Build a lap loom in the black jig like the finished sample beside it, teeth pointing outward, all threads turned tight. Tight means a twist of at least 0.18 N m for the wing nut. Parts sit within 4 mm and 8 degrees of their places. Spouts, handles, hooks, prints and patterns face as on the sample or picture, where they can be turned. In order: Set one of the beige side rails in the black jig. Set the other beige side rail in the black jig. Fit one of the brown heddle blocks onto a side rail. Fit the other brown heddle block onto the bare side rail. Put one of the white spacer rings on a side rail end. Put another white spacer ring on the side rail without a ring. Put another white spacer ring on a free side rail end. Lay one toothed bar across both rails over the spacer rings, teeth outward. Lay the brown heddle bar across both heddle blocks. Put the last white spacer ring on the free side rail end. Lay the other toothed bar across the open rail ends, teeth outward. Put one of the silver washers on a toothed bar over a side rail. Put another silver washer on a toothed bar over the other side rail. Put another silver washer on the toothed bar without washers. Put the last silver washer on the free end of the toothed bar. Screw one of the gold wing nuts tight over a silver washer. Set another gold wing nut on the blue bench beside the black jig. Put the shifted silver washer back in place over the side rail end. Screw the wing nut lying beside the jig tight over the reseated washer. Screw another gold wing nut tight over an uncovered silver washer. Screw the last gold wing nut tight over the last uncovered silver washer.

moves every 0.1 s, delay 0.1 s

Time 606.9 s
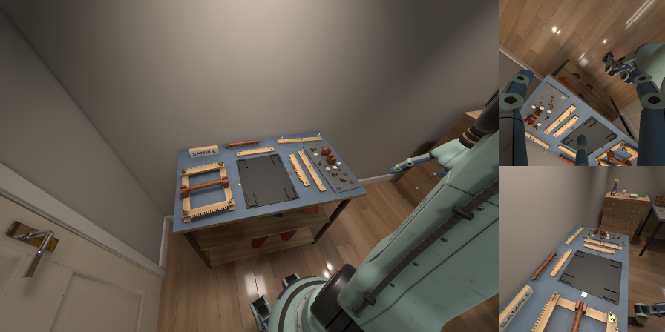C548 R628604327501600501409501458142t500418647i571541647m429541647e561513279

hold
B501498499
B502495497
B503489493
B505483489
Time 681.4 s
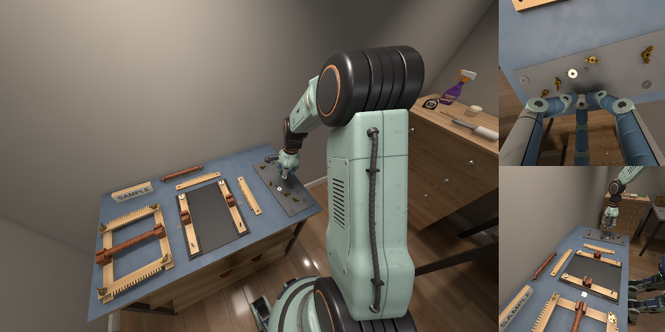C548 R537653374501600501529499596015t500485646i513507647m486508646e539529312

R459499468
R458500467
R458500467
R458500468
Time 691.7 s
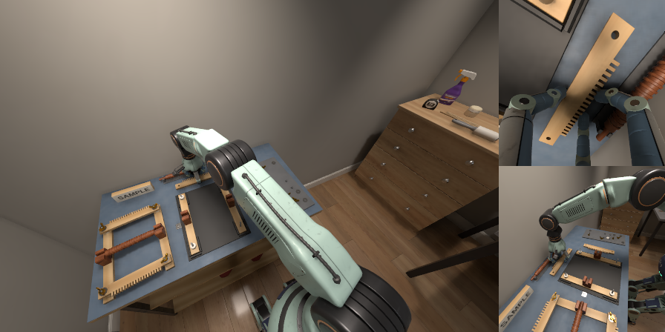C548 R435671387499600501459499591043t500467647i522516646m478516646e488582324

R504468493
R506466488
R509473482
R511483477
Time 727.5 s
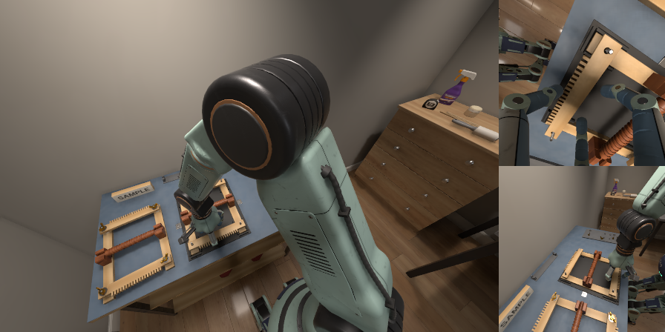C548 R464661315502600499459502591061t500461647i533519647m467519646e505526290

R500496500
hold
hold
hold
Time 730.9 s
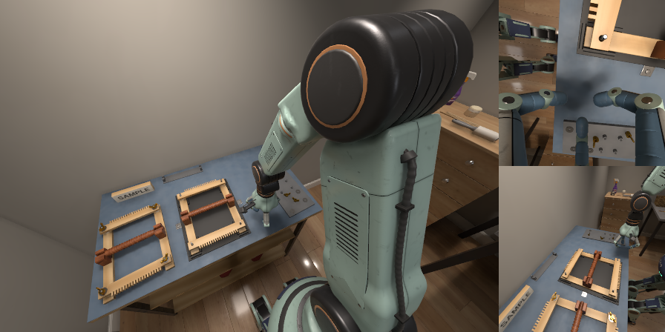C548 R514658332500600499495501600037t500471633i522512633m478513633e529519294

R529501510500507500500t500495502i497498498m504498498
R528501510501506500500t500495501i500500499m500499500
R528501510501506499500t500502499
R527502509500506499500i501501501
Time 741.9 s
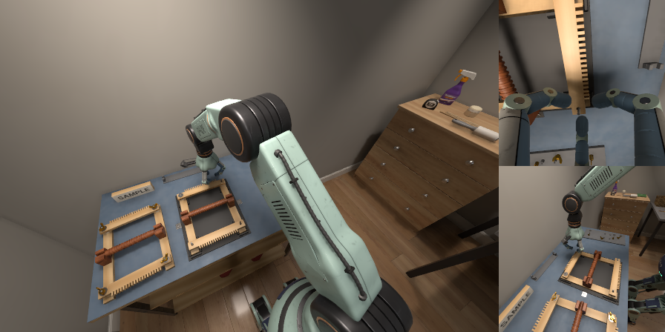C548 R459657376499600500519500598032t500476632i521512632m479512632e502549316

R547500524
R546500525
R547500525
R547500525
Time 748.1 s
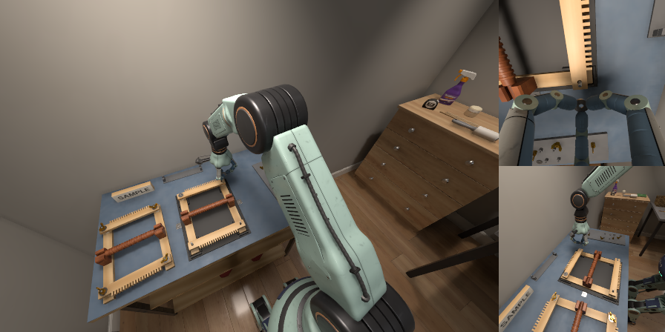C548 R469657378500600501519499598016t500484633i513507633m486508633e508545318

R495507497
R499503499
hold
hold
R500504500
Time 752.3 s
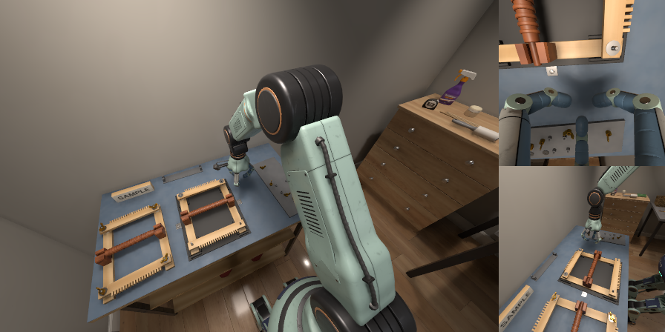C548 R491657372499600501514499599032t500476633i521512633m479512633e517536314

R551500489499497500500
R552500489500497500500
R551500489500497499500
R550500489500497499500
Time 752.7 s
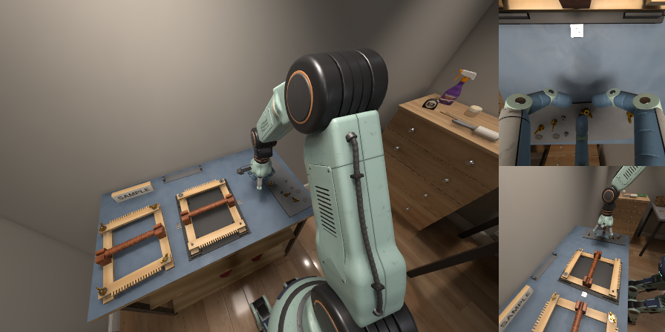C548 R513657367499600501510499600032t500476633i521512633m479512633e527530311

R551500489500496499500
R551500489499497499500
R551500489499497499500
R551501489500497500500
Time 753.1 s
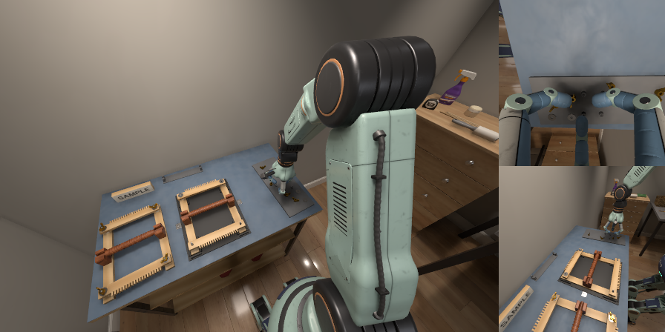C548 R536657363499600501505499600032t500476633i521512633m479512633e537527309

R550504490500497500500
R549509490500497499500
R540516491500497499500
R531522493
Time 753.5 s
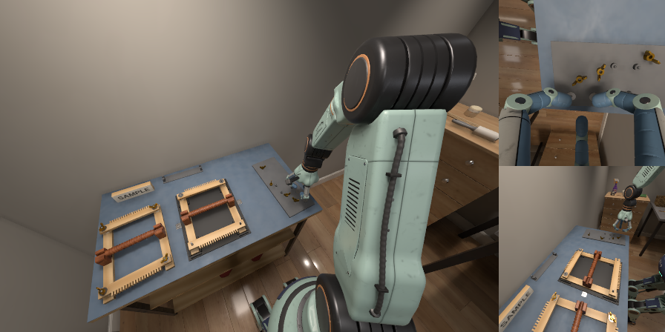C548 R557660358499600501500499600032t500476633i521512633m479512633e546526308

R517522497
R507518499
R501510500
hold
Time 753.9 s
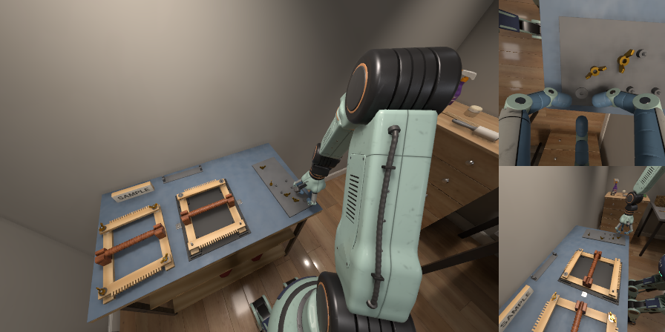C548 R564668357499600501499499600032t500476633i521512633m479512633e551530314

hold
hold
R500505500
R500511500500499500500
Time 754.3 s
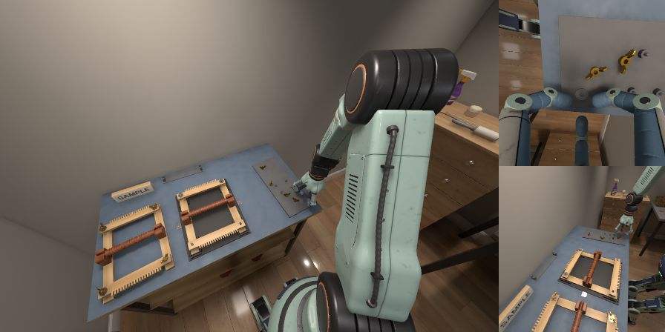C548 R563669357500600501499499600032t500476633i521512633m479512633e551531315

R500514500
R500515500
R500513500
R500510500
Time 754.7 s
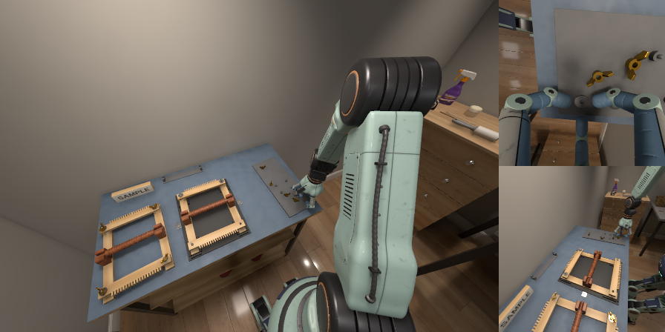C548 R563675357500600501498499600032t500476633i521512633m479512633e552534318

R500506501
R500502500
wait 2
Rt500505500i496498500m504498500
hold
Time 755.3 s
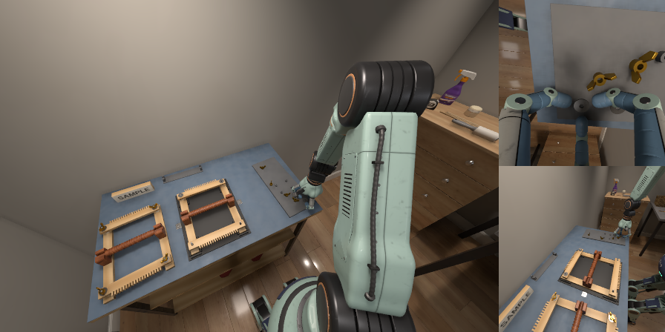C548 R563677357500600501498499600032t500476632i521512632m479512632e552536320

Ri496498500
Rt500503500i496498500m504498500
Rt500503500i496498500m504498500
Rt500503500i496498500m504498500
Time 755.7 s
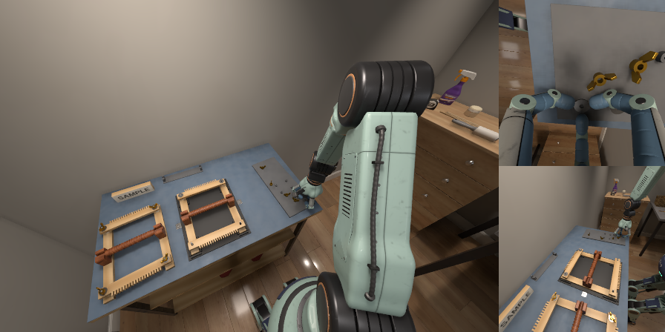C548 R563677357500600501498499600023t500481632i517510632m483510632e552536320

Rt500504500i496498500m504498500
Rt500504500i496498500m504497500
Rt500504500i496498500m504497500
Rt500501499i498498498m502498498
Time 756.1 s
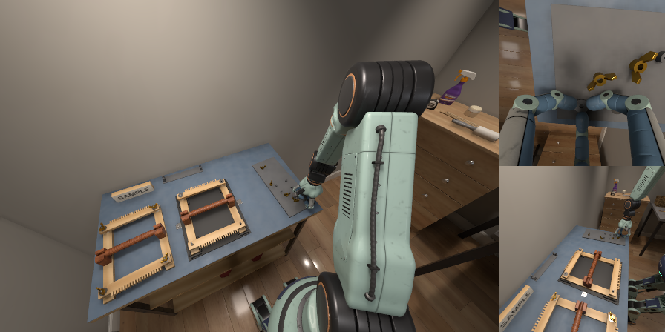C548 R563676357500600501498499600016t500484633i514508633m486508633e552536320

Rt500502497i495497496m505497496
hold
hold
R500497500
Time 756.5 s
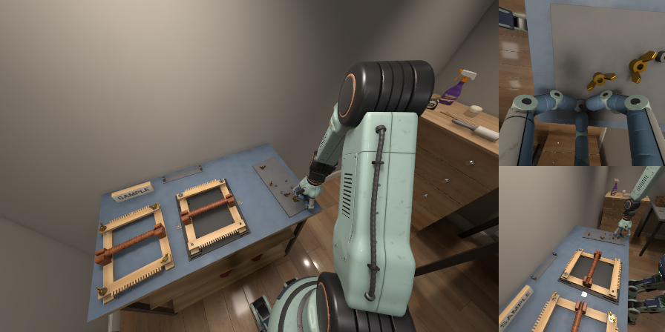C548 R563676357500600501498499600016t500483632i513507633m486508633e552536320

R500493500
R500487500
R500481500
R499474500
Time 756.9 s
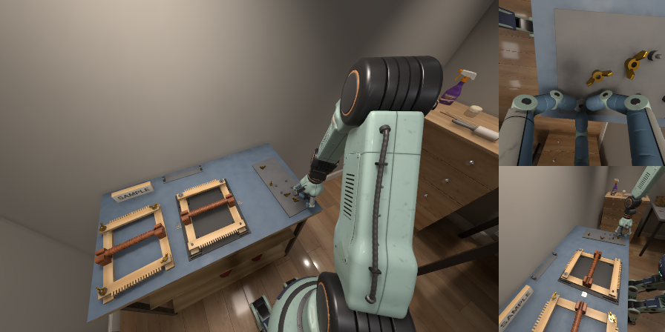C548 R563672357500600501498499600016t500483632i513507633m486507633e552534318

R496469499
R487470494
R476476488
R465484484
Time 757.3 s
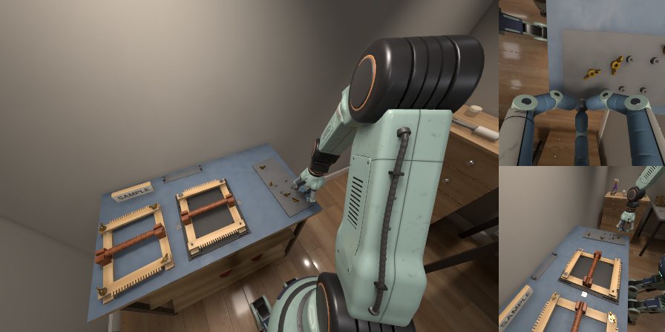C548 R559660355500600501498499600016t500483632i513507633m486507633e549526309

R458489481
R455494480
R454498479
R454500480
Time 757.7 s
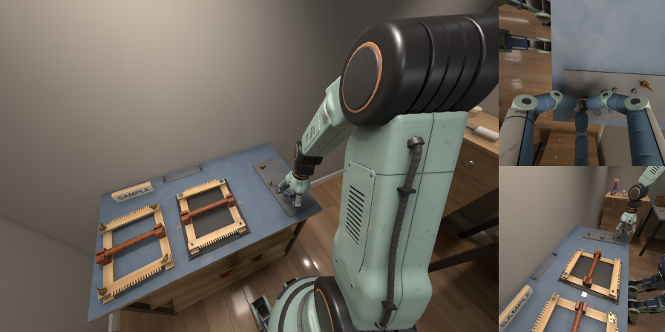C548 R541656347500600501498499600016t500483632i513507633m486507633e541521300

R454500480
R454500479
R455500480
R455500480
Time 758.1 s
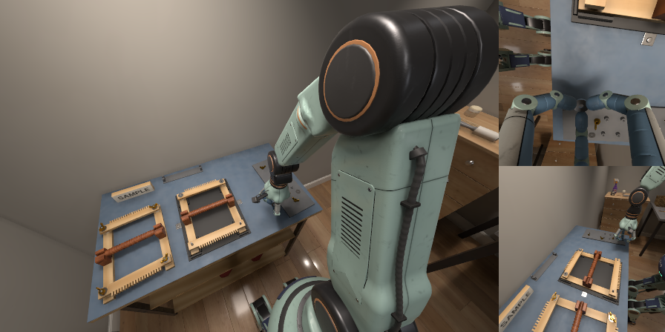C548 R521656338500600501498499600016t500483632i513507633m486507633e534519295

R454500480
R454500480
R454500480
R453500480
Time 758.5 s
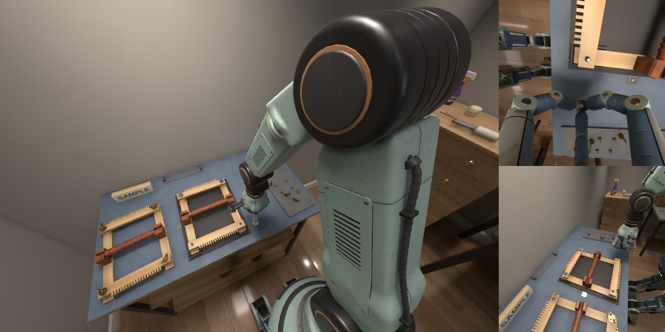C548 R501656329500600501498499600016t500483632i513507633m486507633e526519291

R454500480
R454500480
R453501480
R453501480
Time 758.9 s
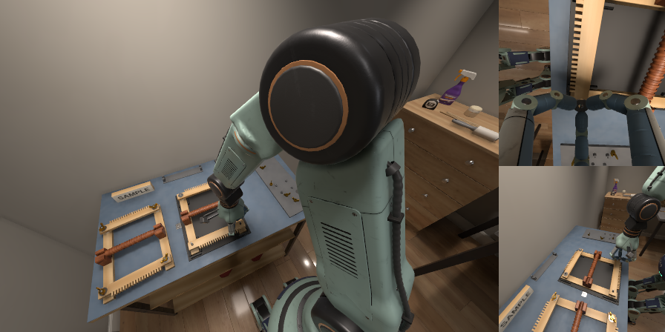C548 R481656320500600501498499600016t500483632i513507633m486507633e518520289

R454500480
R454500480
R455501480
R458502481
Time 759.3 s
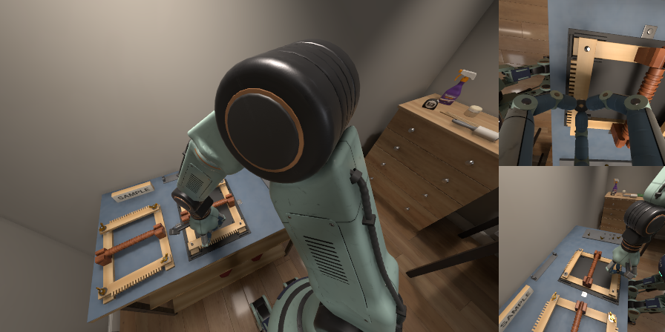C548 R461656311499600501498499600016t500483632i513507633m486507633e508523287

R463504484
R474508489
R487511494
R495507498
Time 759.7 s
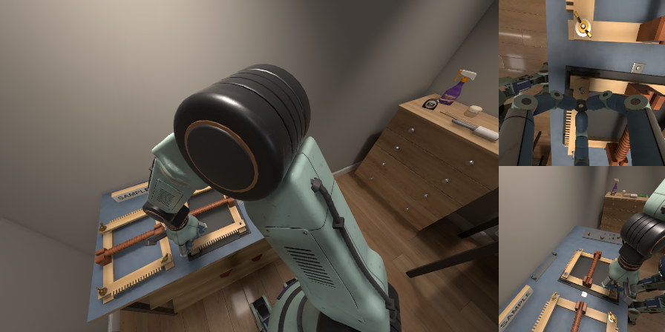C548 R448658305499600501498499600016t500483632i513507633m486507633e499527285

R499502500500500500500
hold
hold
R500505500
R500509500
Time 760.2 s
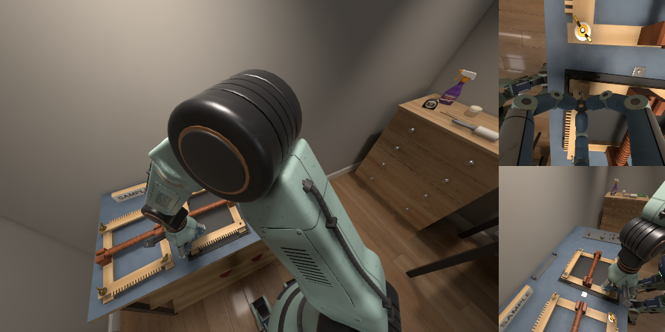C548 R447659305499600501498499600016t500483632i513507633m486507633e497529285

R500510500
R500508500
R500507500
R500506500
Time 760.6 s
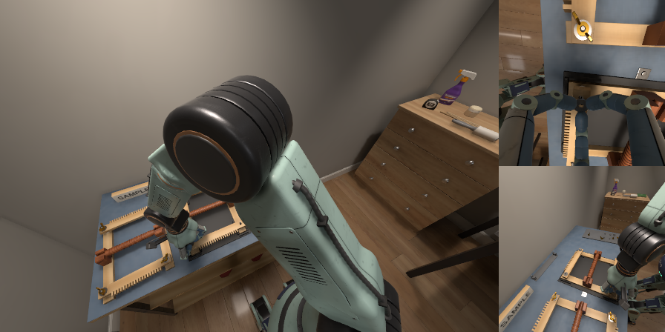C548 R447663305499600501498499600016t500483632i513507633m486507633e495531286

hold
hold
hold
R500504500
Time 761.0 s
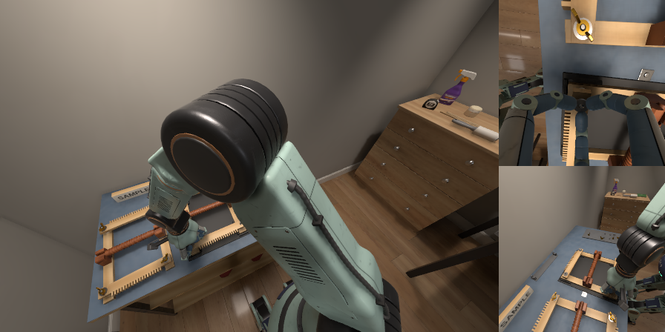C548 R447665305499600501498499600016t500483632i513507633m486507633e494532287

R500507500
R500507500
R500505500
R500503500
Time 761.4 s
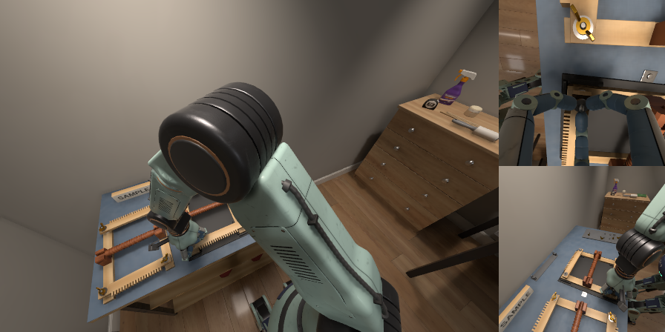C548 R447667305499600501498499600016t500483632i513507633m486507633e493533287

hold
hold
Rt500501499i498499498m503499498
Rt500500501i499500500m501500500
Rt500498500i502501500m498501500
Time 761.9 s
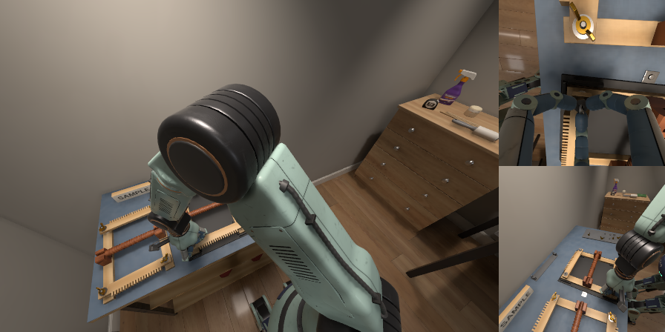C548 R447668305499600501498499600016t500483632i513507632m486507632e493533288

Rt500495500i504502500m496502500
Rt500491500i508505500m492505500
Rt500493500
Ri504503500m496503500
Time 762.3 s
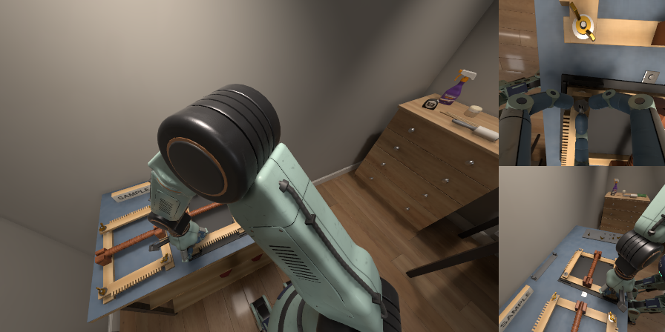C548 R447668305499600501498499600027t500477632i518510632m482510632e493533288

Rt500499500
R500496500t500501500
R500490500
R502484501
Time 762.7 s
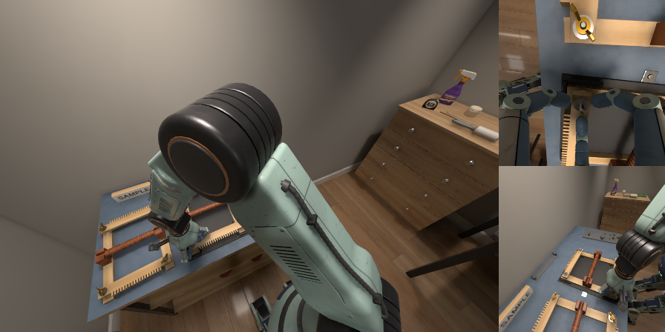C548 R447667305499600501498499600032t500475632i521512632m480512632e493533287

R507480503
R516480509500498500500
R527485516500497500500
R537491521499496500500
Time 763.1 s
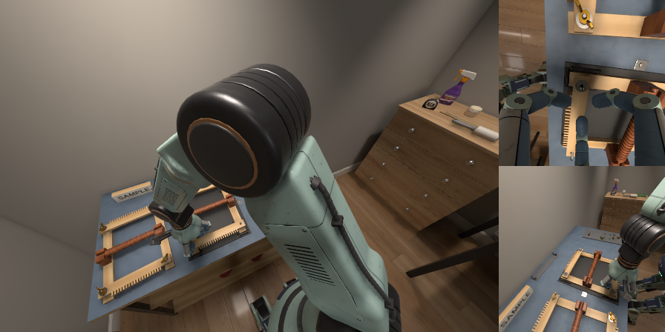C548 R452659308499600501496499600032t500476632i521512632m480512632e499528286

R542497524499496499500
R543499525500496499500
R543500525501495500500
R544500525501495500500
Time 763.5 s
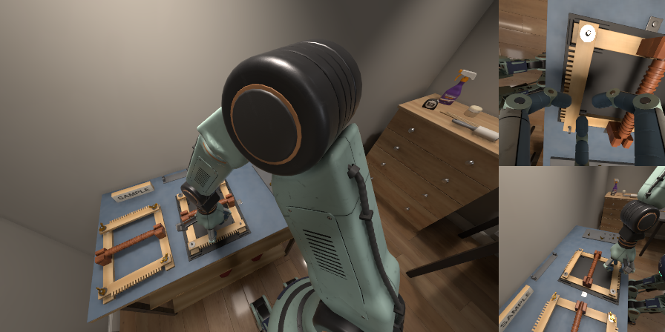C548 R470657318499600500490500600032t500476632i521512632m480512632e509523289

R544500525500495499500
R543500525500495499500
R544500525500495499500
R544499525500495499500
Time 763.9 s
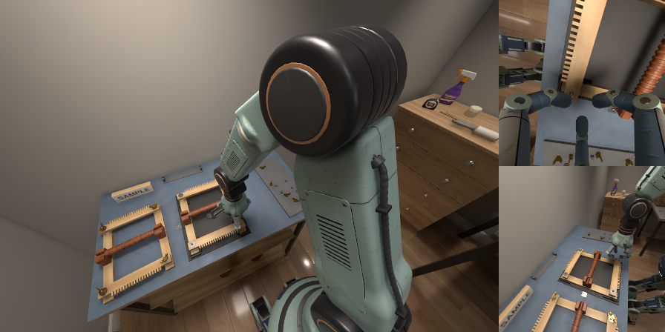C548 R489657329499600500482500598032t500476632i521512632m480512632e518521293

R544500525501495499500
R543500525501496500500
R543500525500496500500
R543500525500495499500
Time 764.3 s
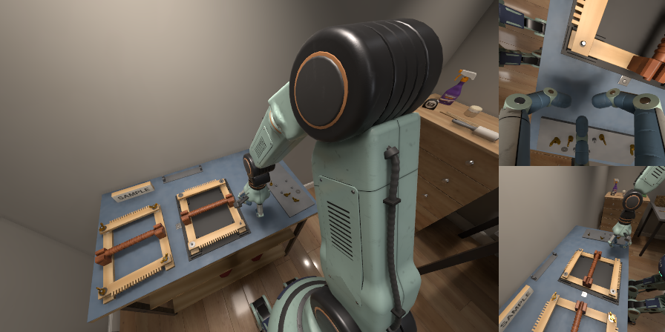C548 R508657340498600500476499597032t500476632i521512632m480512632e526521296

R544501526501495499500
R544500526501495499500
R543500525500495499500
R543500525500495499500
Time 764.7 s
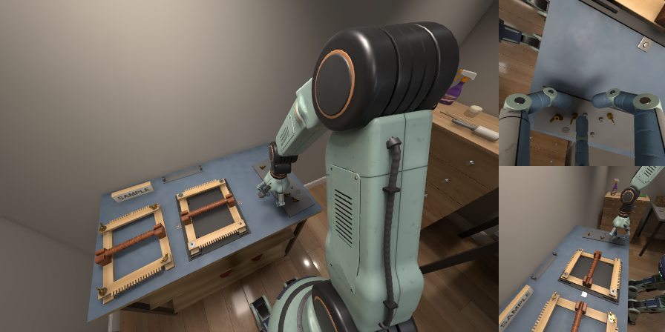C548 R527657351499600501469499595032t500476632i521512632m480512632e534522301

R543501525501495499500
R544504525501495499500
R543507525500496500500
R538513522500496500500
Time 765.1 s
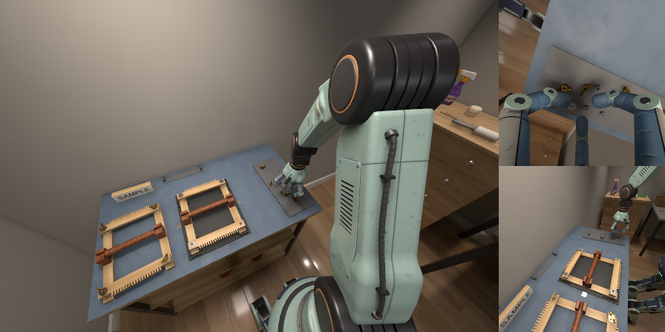C548 R546658362499600501462499592032t500476632i521512632m480512632e541526308

R530519518501497499500
R519522511501498499500
R508520505
R502513501
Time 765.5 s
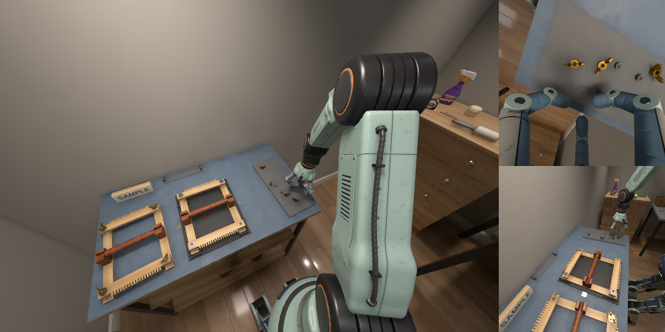C548 R557666368499600501458499591032t500476632i521512632m479512632e548533317

R500506500
hold
hold
hold
R500505500
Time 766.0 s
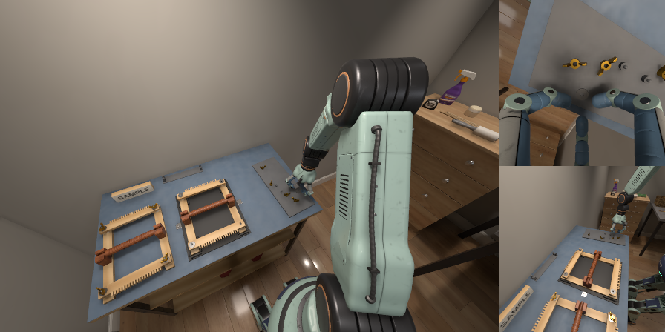C548 R558668368500600501458499591032t500476632i521512632m479512632e548535319

R500510500
R499514501
R499515501
R500514500
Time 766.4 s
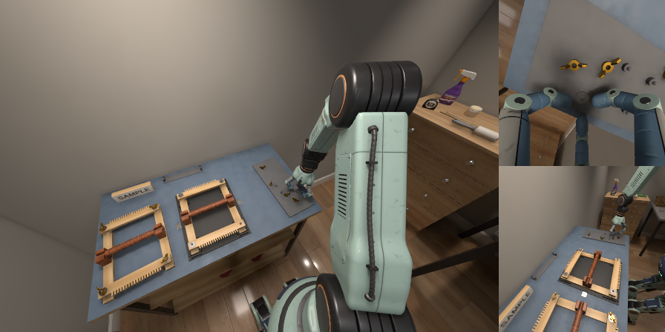C548 R557672368500600501458499591032t500476632i521512632m479512632e548537321

R500510500
R500505500
hold
hold
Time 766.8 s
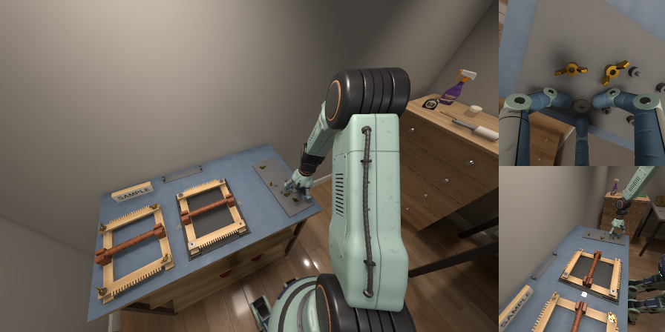C548 R557677369500600501458499591032t500476632i521512632m480512632e549540324

R500501500t500505501i496498501m504498501
hold
hold
Rt500504500i496497500m504497500
Rt500504500i495497500m505497500
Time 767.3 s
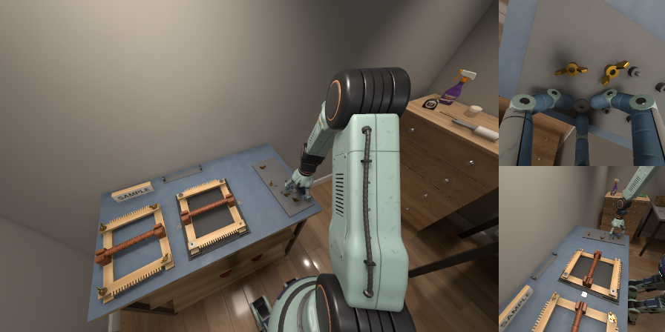C548 R557676369500600501458499591024t500480633i517510633m483510633e549540324

hold
Rt500504500i495497500m505497500
Rt500504500i495497500m505497500
Rt500499500i499500500m501500500
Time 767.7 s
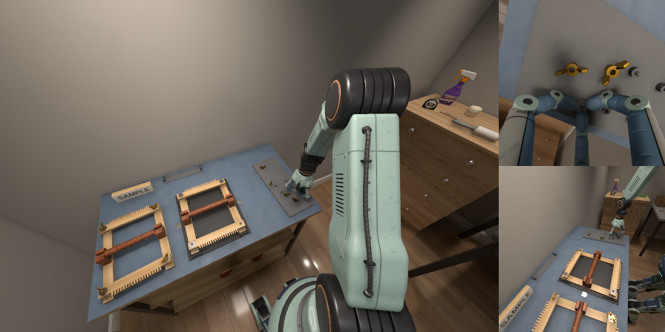C548 R557676369500600501458499591016t500484633i513508633m487508633e549540324

Rt500502498i497498497m503498497
R500502500t500503497i495497496m505497496
R500498500
R500494500
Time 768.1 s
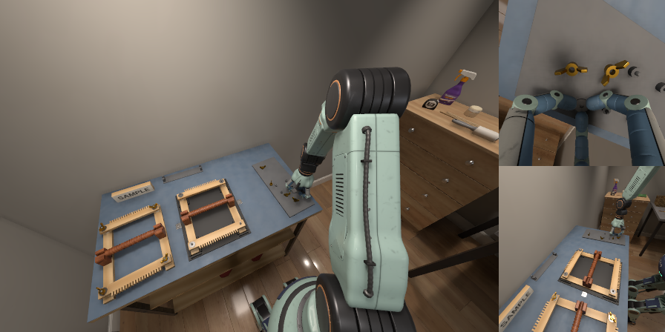C548 R557676369500600501458499591016t500483633i513508633m487507633e549540324

R500488500
R500482500
R500475500
R498470498
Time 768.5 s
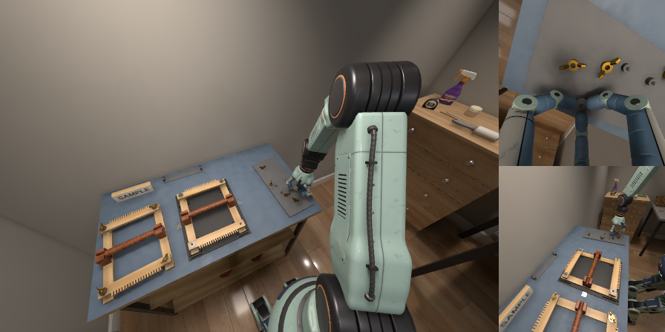C548 R557670369500600501458499591016t500483633i513507633m487507633e548537321

R490471493
R480476487
R470482481
R463488476
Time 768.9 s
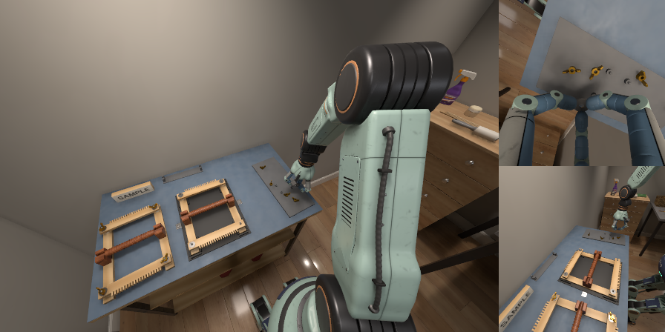C548 R551659364500600502458498591016t500483633i513507633m487507633e546529312

R460493474
R459497474
R459499474
R459500473
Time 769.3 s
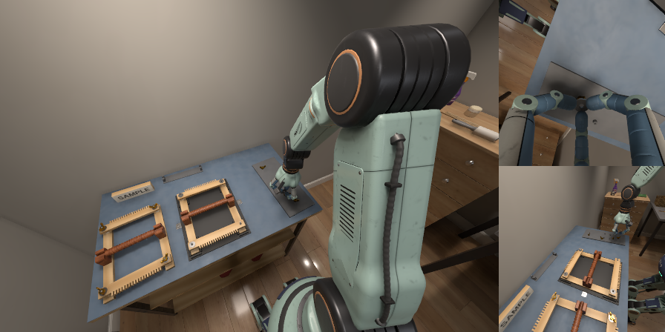C548 R534656353500600502458498591016t500483633i513507633m487507633e538523303

R460500473
R459500474
R459500473
R459500473
